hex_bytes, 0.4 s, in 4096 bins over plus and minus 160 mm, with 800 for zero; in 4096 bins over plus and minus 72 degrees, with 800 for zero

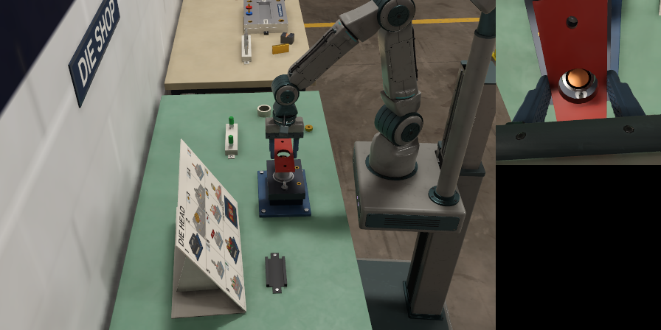R 81 993 1322, -1 100 0, -100 -1 -1, 58. Base. Camera 1155, -2 62 79, 100 3 0

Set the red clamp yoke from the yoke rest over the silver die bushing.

8077F88CD800800800912800800800
